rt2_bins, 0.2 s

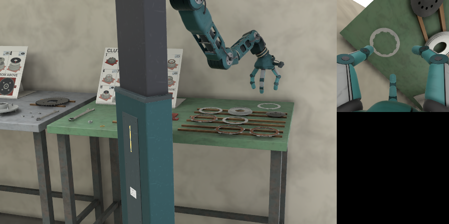R 601 132 943, -2 0 -100, -93 38 2, 99, tips 0 -58 153, 50 29 152, -50 29 152. Base. Camera -885 -1396 1404, 51 82 -26, 84 -54 -3

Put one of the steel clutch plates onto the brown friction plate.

0 143 123 112 127 126 111 85 128 128 128 128 128 128 128 128 128 128 128 128
